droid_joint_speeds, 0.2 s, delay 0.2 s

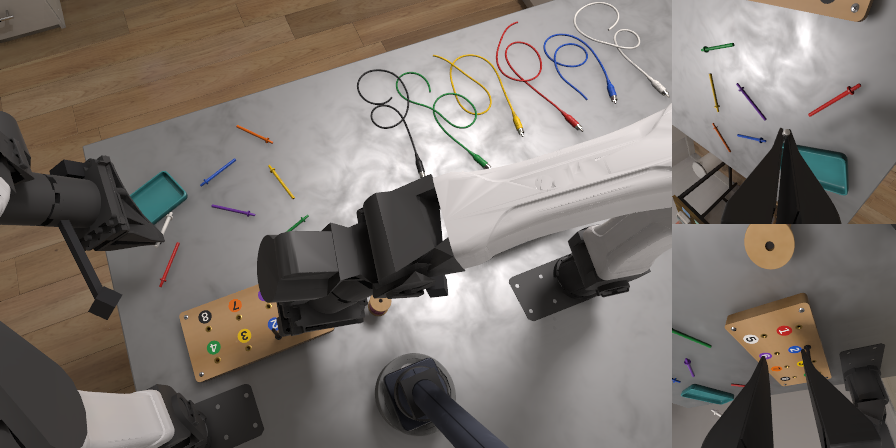R joints 78 9 105 41 92 -4, 145 66 81, 12 41 -90, -99 16 -6, 30. L joints -8 1 116 61 59 -8, 305 251 88, 11 -51 -86, 4 86 -51, 3. Camera 29 104 667, 34 -14 -93, -36 -93 1

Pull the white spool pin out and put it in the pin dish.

[0.00, 0.00, 0.00, 0.00, 0.00, 0.00, 0.59, 0.01, 0.02, 0.00, -0.22, 0.00, -0.59, 1.00]
